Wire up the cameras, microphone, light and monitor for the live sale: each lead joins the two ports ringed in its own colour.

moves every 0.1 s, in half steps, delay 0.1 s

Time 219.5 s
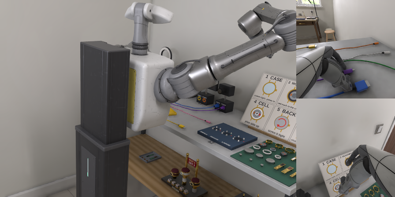C519 R640568620507581558599500489022t515524622i517577624m507547580r489544571e618528507 L496666773465581546580500560009t517468622i518430623m507453580r489457572e488585709

Lt500496501i500504501
hold
Lt501495500i501505500
Lt501495500i501505500
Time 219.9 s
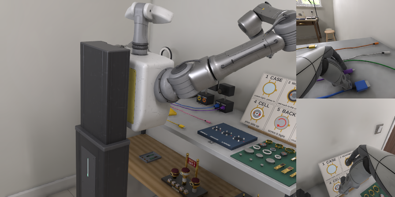C519 R640568620506581558599500489022t515524622i517577624m507547580r489544571e618528507 L496666773465581546580500560004t517464622i519434624m507453580r489457572e488585709

Lt501495500i501505500
Lt501496500i500505500
Lt500498499i500503498r500500499
Lt500494498i500506497m500500498r500500497
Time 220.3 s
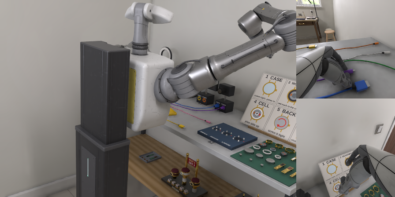C519 R640568620506581558599500489022t515524622i517577624m507547580r489544571e618528507 L496666773465581546580500560000t518461622i519438624m507453580r489457571e488585709

Lt501490496i502510495m500500496
L499498497t501490496r500500497
L499492497t501490496i502510495m500500497r500500497
L499484497t501490497m500500497r500500497
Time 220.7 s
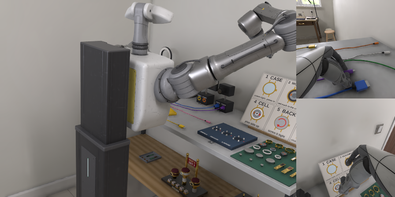C519 R640568620506581558599500489022t515524622i517577624m507547580r489544571e618528507 L496666773465581546580500560000t518460621i520439623m507453576r489456567e488585709

L499478497t500494498i500506497m500500497r500500497
L499474497t500496499i500504498m500500497r500499497
L497470497t500496499m500500497r500499497
L499468497t500496499m500500497
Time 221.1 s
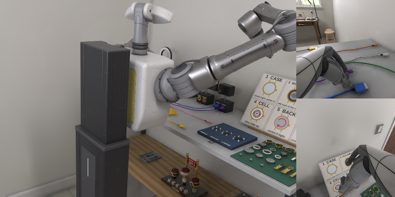C519 R640568620507581558599500489022t515524622i517577624m507547580r489544571e618528507 L496662773465581546580500560000t518461622i519438623m507453572r489456563e486581709

L499478496t500496499m500499498r500499498
hold
hold
hold
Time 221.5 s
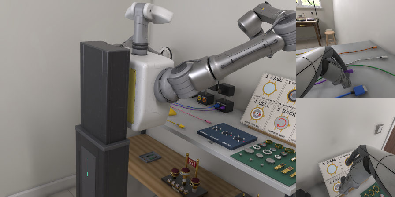C519 R640568620507581558599500489022t515524622i517577624m507547580r489544571e618528507 L496659773465581546580500560000t518461622i519438623m507452570r489455562e486579709

hold
hold
L499496496
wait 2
L501496498
hold
L501492496t500494498i501506498r500500501
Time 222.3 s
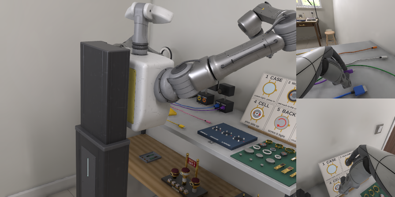C519 R640568620507581558599500489022t515524622i517577624m507547580r489544571e618528507 L496659773465581546580500560000t518461622i519438623m507452570r489455562e486579709

L510472489501508498500t501488496i502511495m500500501e501470498
L523448482501516498500t501483493i503516492m500499500
L534426476498524499500t502482492i504518490m500499499r500499499
L541416474498528499500t502479490i505521487
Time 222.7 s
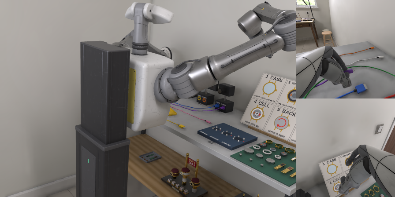C519 R640568620507581558599500489022t515524622i517577624m507547580r489544571e618528507 L500650770471582550586499551000t518460622i519439623m507452570r489454562e483569709

L546416471496530499500t502475487i505523484m500500499r500499498
L546424471496532499500t503472485i506526482m500500499
L545444473496534499500t504469482i507528479
L543462472497536501500t504466479i507530476
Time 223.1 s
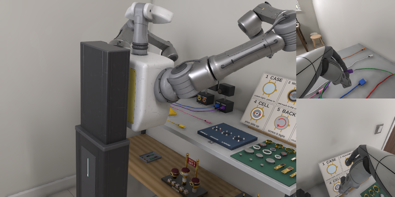C519 R640568620506581558599500489022t515524622i517577624m507547580r489544571e618528507 L511635765485583553596499529000t518460622i519440623m507451568r489453560e480556707

L543480474497536501500t504468481i507529478m500500499
L541492474496536499500t504467481
L540498476496536499500t504468481
L540498476496536501500t504467481
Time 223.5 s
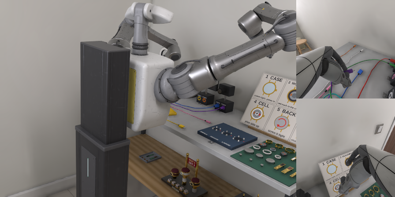C519 R640568620506581558599500489022t515524622i517577624m507547580r489544571e618528507 L521633759501585553600500499000t518459622i519439623m507451567r489453560e478551706

L540498476496538501500t504466479i507531476
L540496476496538501500t504468481i507529478
L540496476496536499500t504468481
L540498476498536499500t504466479i507531476e506486494
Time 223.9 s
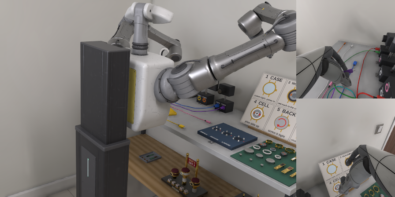C519 R640568620506581558599500489022t515524622i517577624m507547580r489544571e618528507 L530633755513586549597500475000t518459622i519439623m507451567r489453560e478548705

L540498476497538501500t503470483i506527481r500500499
L540496476497538501500t502475487i505523485m500499499r500499498
L539498477496536501500t502479490i504519489r500499499
L539502477497536501500t501484493i503515493
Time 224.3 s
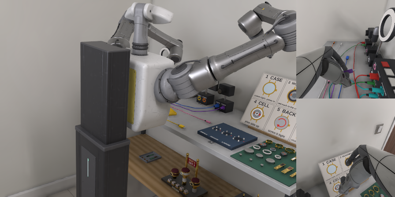C519 R640568620506581558599500489022t515524622i517577624m507547580r489544571e618528507 L539633750524587542587500450000t518459622i519439623m507451567r489453559e477546704

L537520477497536501500t501484493
L537540479497534501500t501484493i501515492m500501501r500501501
L532560481497528501500t501482491i497516490
L529570484497524501500t503478489i498519488
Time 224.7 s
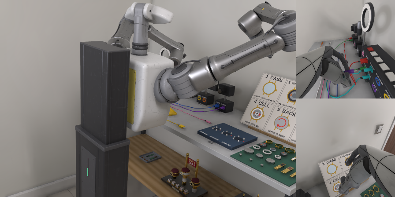C519 R640568620507581558599500489022t515524622i517577624m507547580r489544571e618528507 L547641745532588534572500431000t518460622i523440624m507451567r489453560e480548704

L527572490499520502500t503475486i501522485
L528566499500516500500t504471484i504525482
L532552511500510500500t504468481i506527480
L535536520t505465478i507530476e547532499
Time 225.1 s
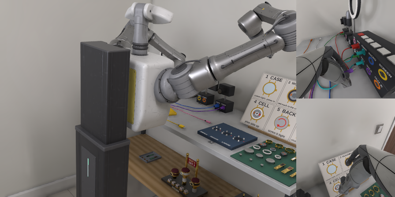C519 R640568620507581558599500489022t515524622i517577624m507547580r489544571e618528507 L555656746535589529563501423000t518459622i519440623m507451567r489454560e487556706

L536524525501502498500t505465478i507530477
L530516523t505466478
L518508515t505466478
L505502504500500500500t505467480i507528479
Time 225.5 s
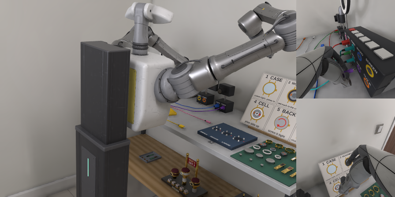C519 R640568620506581558599500489022t515524622i517577624m507547580r489544571e618528507 L560660750535589529563500422000t518459622i520440623m507451567r489454560e493561705

Lt504471484i506527481m500499499r500499499
Lt503476488i505523486m500499498r500499498
L498496499t502481491i504518490
Lt502482492i503516491r499500500
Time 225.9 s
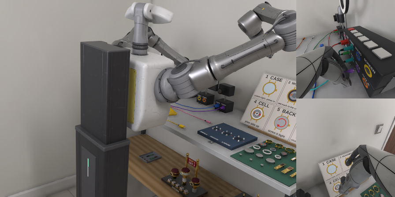C519 R640568620507581558599500489022t515524622i517577624m507547580r489544571e618528507 L560660750535589529563500422000t518460623i519440623m507450566r489453558e493561705

Lt502482492m500500501r500500501
L500498500497500501500t502481492m500501502
L500496500496502505500t502481492
L500496500493502508500t502481491i501517490
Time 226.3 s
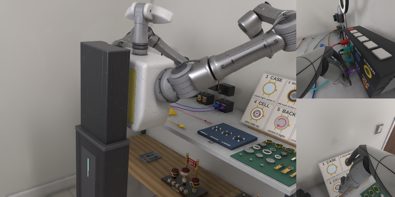C519 R640568620506581558599500489022t515524622i517577624m507547580r489544571e618528507 L560660750534590527563500422000t518459623i521440624m507451567r489453559e493561705

L502496501493502508500t502478490i502520488r500501501
L502496501493502508500t503474487i503524485
L502496501495502509500t504471484i505527481
L499496502495502509500t505467481i507530478
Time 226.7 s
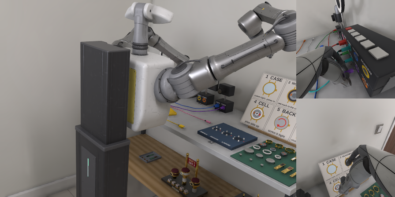C519 R640568620507581558599500489022t515524622i517577624m507547580r489544571e618528507 L561660750528593522562500421000t518459623i519440624m507451567r489454560e495561705

L501496503493502508500t505464478i508532475
L505496504t505463476i508533472
L509498505t505463476
L509500505t505463476
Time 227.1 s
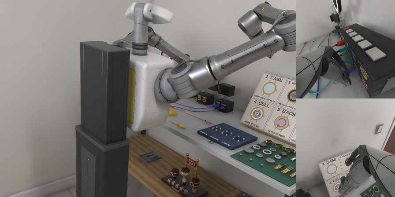C519 R640568620507581558599500489022t515524622i517577624m507547580r489544571e618528507 L562659751525595520561500421000t518458623i519439624m507451567r489454560e496562705

L508498507t505463476
L506498506t505464477i508534473
L504498506t505464477
L504498506t505464477
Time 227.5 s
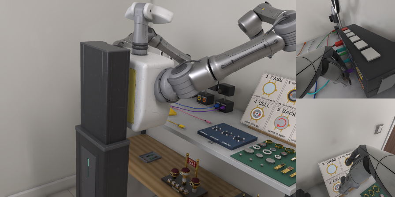C519 R640568619507581558599500489022t515524622i517577624m507547580r489544571e618528507 L563659752525595520561501421000t518458623i519439624m507451567r489454560e497563704

Lt505463476
Lt505463476
Lt505463476
Lt505464477
L506498508t505464477
L513500513t505464477
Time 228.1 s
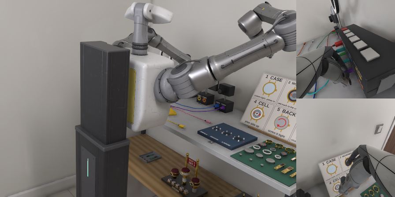C519 R640568620506581558599500489022t515524622i517577624m507547580r489544571e618528507 L563659752525595520561501421000t518458623i519439624m507451567r489454560e498563704

L511500512t505463477
L509498511t505463477
Lt505463477
Lt505464476
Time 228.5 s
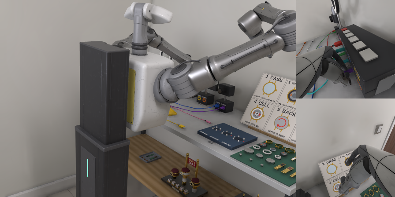C519 R639568619507581558599500489022t515524622i517577624m507547580r489544571e618528507 L563660752526594522562501422000t518458623i519439624m507451567r489454560e499564704

Lt504468481i507530478
L504498506497502501500t502486494i503514493
L503498503500500500500t500501500i500500501
L502498501i500499500
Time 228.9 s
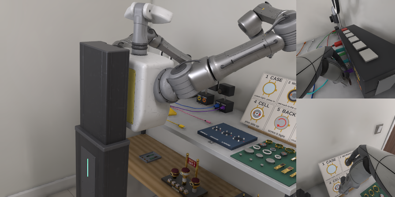C519 R640568619506581558599500489022t515524622i517577624m507547580r489544571e618528507 L563660752526594523563502423000t518459623i520439624m507451567r489454560e499564704

Lt500501500
Lt500501500i500499499
Lt500502500i500498500
L498496499499502497500t499506499i499494499m500501503r500501502
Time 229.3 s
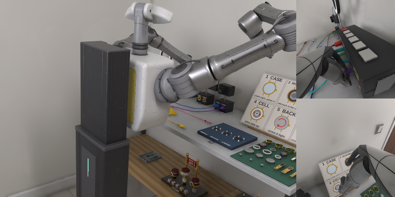C519 R640568620507581558599500489022t515524622i517577624m507547580r489544571e618528507 L564660752526594523563502423000t518461623i519437624m507451567r489454560e499563704

L493496496502502494500i499493499m500501506r500501506
L489498494504502493500m500501506r500503507
L485498493505502491500t500501500i499495500m500500507r500502507
L487498494505502491500m500500506r500501505
